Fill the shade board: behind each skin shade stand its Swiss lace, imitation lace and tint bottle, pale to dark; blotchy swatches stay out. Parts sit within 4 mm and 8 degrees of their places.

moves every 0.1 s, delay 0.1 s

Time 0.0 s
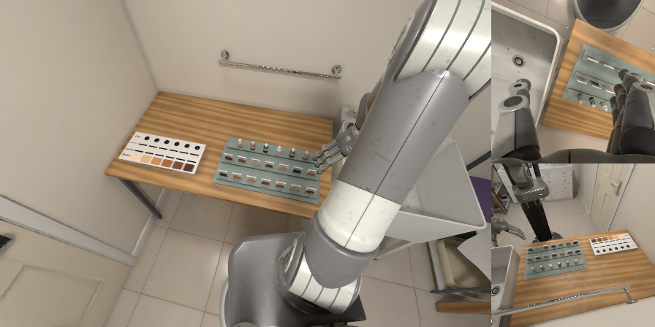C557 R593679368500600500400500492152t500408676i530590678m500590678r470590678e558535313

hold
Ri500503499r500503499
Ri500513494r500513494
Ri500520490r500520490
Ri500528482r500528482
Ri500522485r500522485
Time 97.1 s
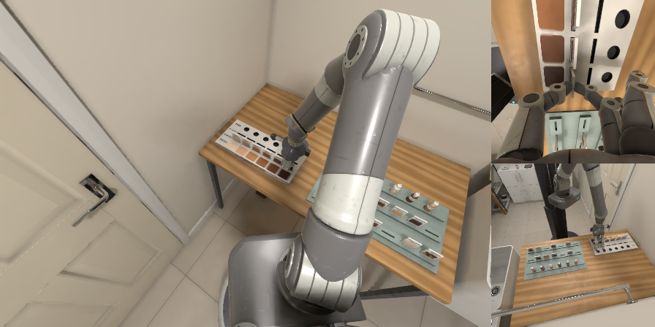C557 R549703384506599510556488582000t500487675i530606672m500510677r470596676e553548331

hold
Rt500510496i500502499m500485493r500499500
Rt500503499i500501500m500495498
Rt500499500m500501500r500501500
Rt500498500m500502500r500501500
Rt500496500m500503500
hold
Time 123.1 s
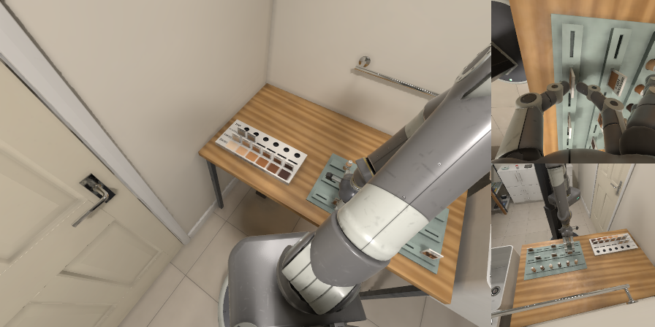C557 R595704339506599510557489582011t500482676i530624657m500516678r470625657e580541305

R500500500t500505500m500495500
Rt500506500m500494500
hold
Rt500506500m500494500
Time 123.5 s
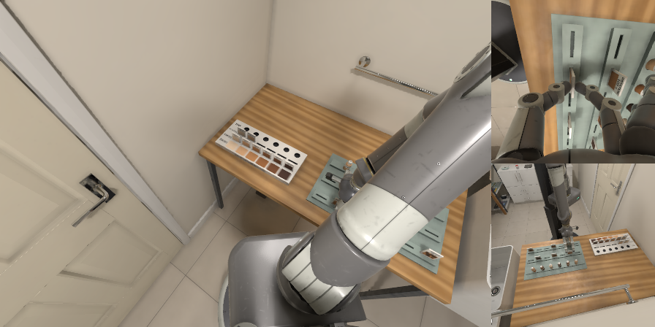C557 R595704339506599510557489582003t500486676i530624657m500512679r470625657e580541305

Rt500503498m500494497r500499501
Rt500508496i500496504m500486493r500494505
Rt500513493i500493506m500479488r500493506
Rt500514493i500493506m500478489r500493506
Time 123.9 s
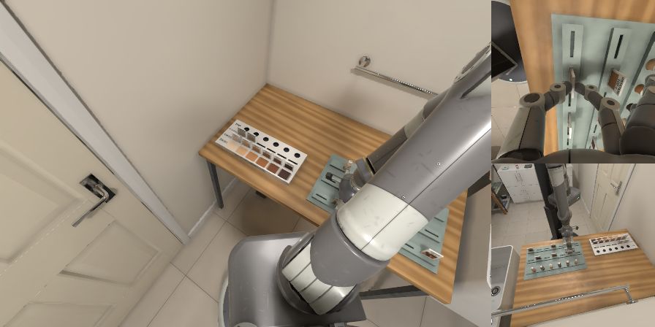C557 R595704339506599509557489582000t500487676i530622660m500510678r470621660e580541305

R500499500t500514494i500492506r500492506
R500493500i500492506r500492506
R500487500i500492506r500492506
R500485500i500492505r500492505
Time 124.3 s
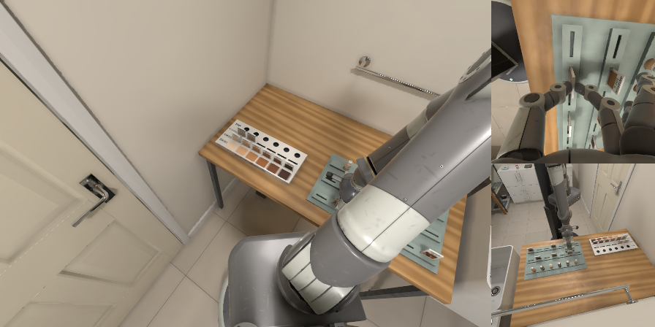C557 R595701339506599509557489582000t500488676i530612667m500510678r470612667e580539302

R500486500i500492505r500492505
R500486500i500492505r500492505
R499485500i500492505r500492505
R498481502i500493504
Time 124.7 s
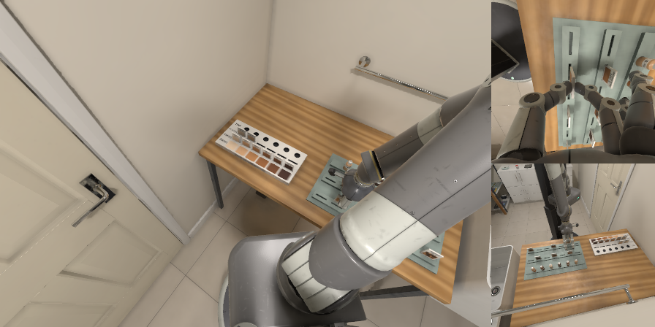C557 R595695339507599510557488582000t500488676i530603673m500510678r470603673e579535294

R494479506
R481480519
R468483533e485495507
R459487542e486499517
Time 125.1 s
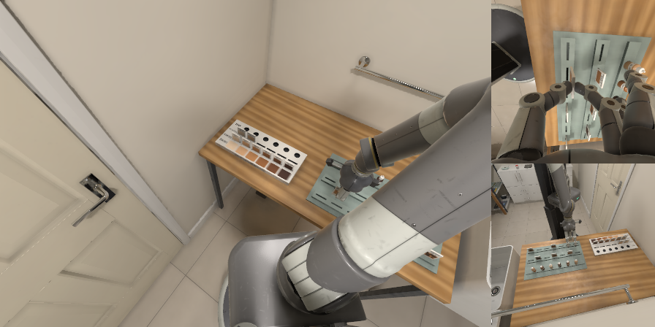C557 R587686347506599510557488581000t500488676i530599675m500510678r470599675e574532292

R457491545i500498500r500500499e487503524
R456496545e488506529
R456499545e489509531
R456500545i500498501r500496501e490511531
